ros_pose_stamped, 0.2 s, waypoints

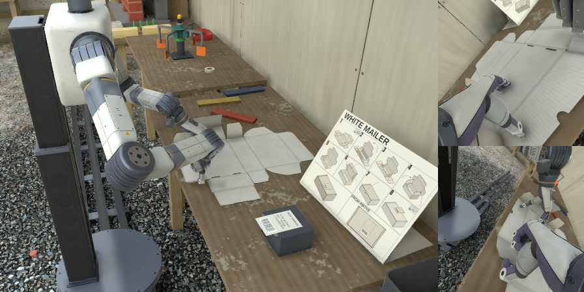R 355 -227 40, 1 -1 -100, -4 100 -1, 11, tips 18 13 108, 20 35 72, 6 43 74, -10 40 66, -21 39 60. L 406 -17 15, 3 0 -100, -95 30 -3, 96, tips 13 12 123, 21 -106 124, 4 -108 125, -12 -107 122, -28 -104 102. Base. Camera 103 -1384 883, 23 82 -52, 96 -27 1
right_pose: {position: {x: 0.3555, y: -0.2269, z: 0.0397}, orientation: {x: -0.018, y: 1.000, z: -0.004, w: 0.003}}
right_gripper: {position: 0.0114}
right_thumb: {thumb_x: 0.0177, thumb_y: 0.0129, thumb_z: 0.1082}
right_index: {index_x: 0.0199, index_y: 0.0352, index_z: 0.0721}
right_middle: {middle_x: 0.0060, middle_y: 0.0435, middle_z: 0.0742}
right_ring: {ring_x: -0.0099, ring_y: 0.0403, ring_z: 0.0657}
right_little: {little_x: -0.0213, little_y: 0.0392, little_z: 0.0597}
left_pose: {position: {x: 0.4059, y: -0.0168, z: 0.0147}, orientation: {x: -0.591, y: 0.806, z: -0.010, w: 0.012}}
left_gripper: {position: 0.0960}
left_thumb: {thumb_x: 0.0131, thumb_y: 0.0122, thumb_z: 0.1229}
left_index: {index_x: 0.0215, index_y: -0.1058, index_z: 0.1241}
left_middle: {middle_x: 0.0044, middle_y: -0.1085, middle_z: 0.1252}
left_ring: {ring_x: -0.0124, ring_y: -0.1067, ring_z: 0.1217}
left_little: {little_x: -0.0278, little_y: -0.1041, little_z: 0.1024}
base: {forward: 0.0000, left: 0.0000, turn_left: 0.000}

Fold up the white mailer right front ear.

right_pose: {position: {x: 0.3544, y: -0.1939, z: 0.0583}, orientation: {x: -0.020, y: 1.000, z: 0.000, w: 0.001}}
right_gripper: {position: 0.0074}
right_thumb: {thumb_x: 0.0159, thumb_y: 0.0165, thumb_z: 0.1063}
right_index: {index_x: 0.0197, index_y: 0.0351, index_z: 0.0724}
right_middle: {middle_x: 0.0060, middle_y: 0.0435, middle_z: 0.0743}
right_ring: {ring_x: -0.0100, ring_y: 0.0403, ring_z: 0.0649}
right_little: {little_x: -0.0210, little_y: 0.0392, little_z: 0.0598}
left_pose: {position: {x: 0.4043, y: -0.0170, z: 0.0058}, orientation: {x: -0.589, y: 0.808, z: 0.000, w: 0.000}}
left_thumb: {thumb_x: 0.0186, thumb_y: 0.0112, thumb_z: 0.1229}
left_index: {index_x: 0.0214, index_y: -0.1060, index_z: 0.1240}
left_middle: {middle_x: 0.0071, middle_y: -0.1096, middle_z: 0.1255}
left_ring: {ring_x: -0.0120, ring_y: -0.1070, ring_z: 0.1214}
left_little: {little_x: -0.0277, little_y: -0.1044, little_z: 0.1024}
base: {forward: 0.0000, left: 0.0001, turn_left: 0.001}
